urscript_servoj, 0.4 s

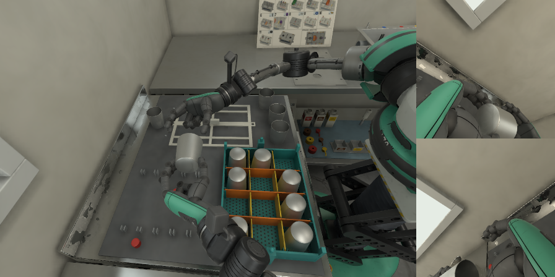R joints 78 39 -62 102 41 -29 125, 649 24 241, 23 97 -10, 96 -24 -14, 83, tips 15 -3 124, 24 95 126, 6 95 125, -10 41 63, -22 40 56. L joints 76 62 -58 98 124 -27 51, 628 138 245, 6 -100 -7, -98 -7 17, 44, tips 15 -16 124, 24 -75 126, 6 -75 125, -10 -41 57, -22 -41 52. Torso joints 176. Base. Camera 533 397 624, 11 -66 -74, -99 -9 -7
servoj([1.3662, 0.6890, -1.0764, 1.7720, 0.7182, -0.5111, 2.1830]) # right
rq_move(36) # right
set_thumb([0.015, -0.003, 0.124]) # right
set_index([0.024, 0.095, 0.126]) # right
set_middle([0.006, 0.095, 0.125]) # right
set_ring([-0.010, 0.041, 0.063]) # right
set_little([-0.022, 0.040, 0.056]) # right
servoj([1.3231, 1.0855, -1.0074, 1.7053, 2.1606, -0.4639, 0.8919]) # left
rq_move(139) # left
set_thumb([0.015, -0.016, 0.124]) # left
set_index([0.024, -0.075, 0.126]) # left
set_middle([0.006, -0.075, 0.125]) # left
set_ring([-0.010, -0.041, 0.057]) # left
set_little([-0.022, -0.041, 0.052]) # left
set_torso([0.176])
set_base([0.000, 0.000, 0.0000])

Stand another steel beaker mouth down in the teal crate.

servoj([1.6459, 0.7536, -1.3348, 1.5430, 1.1358, -0.5465, 1.5586]) # right
rq_move(37) # right
set_thumb([0.015, -0.002, 0.124]) # right
set_index([0.024, 0.096, 0.125]) # right
set_ring([-0.010, 0.041, 0.065]) # right
set_little([-0.021, 0.040, 0.059]) # right
servoj([1.5501, 1.1526, -1.1675, 1.8236, 1.7605, -0.6994, 1.0797]) # left
rq_move(178) # left
set_thumb([0.017, -0.038, 0.120]) # left
set_index([0.022, -0.063, 0.124]) # left
set_middle([0.006, -0.063, 0.122]) # left
set_ring([-0.011, -0.042, 0.056]) # left
set_little([-0.021, -0.042, 0.051]) # left
set_torso([0.177])
